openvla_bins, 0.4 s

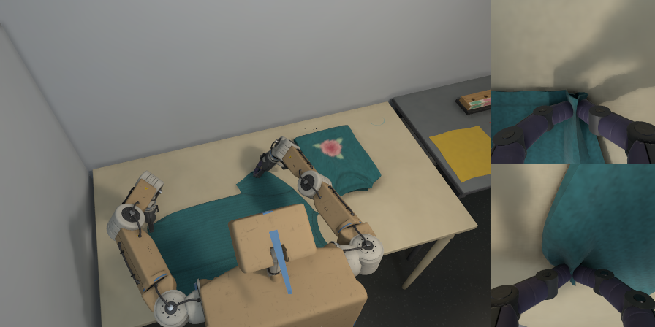R 45 37 1722, -46 44 77, -24 78 -58, 0, tips 0 -9 143, 0 7 143. L -379 252 1571, -11 63 77, -28 -76 58, 0, tips 0 10 144, 0 -6 144. Base. Camera 1409, -3 -60 -80

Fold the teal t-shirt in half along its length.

130 127 118 128 129 129 0 128 128 128 128 128 128 128 127 123 128 128 128 0 128 128 128 128 128 128 128 128 128
